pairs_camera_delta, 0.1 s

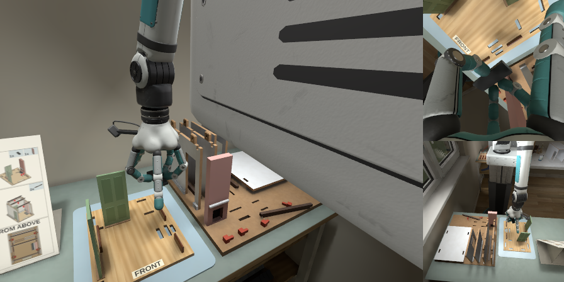R -131 93 517, -5 93 37, 84 -16 51, 23, tips 0 -22 132, 103 -33 138, 8 14 132, -12 17 131, -106 -35 135. Base. Camera 469, 5 -93 -36

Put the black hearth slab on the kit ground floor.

position x=-4 y=+59 z=+23 rotation rx=-0.1 ry=+0.4 rz=+0.5 grip=-15 thumb thumb_x=+0 thumb_y=+5 thumb_z=-3 index index_x=+4 index_y=-1 index_z=-3 middle middle_x=-2 middle_y=-6 middle_z=-4 ring ring_x=+1 ring_y=-3 ring_z=-2 little little_x=-2 little_y=-1 little_z=-2 | base forward=+0 left=+0 turn_left=+0.0
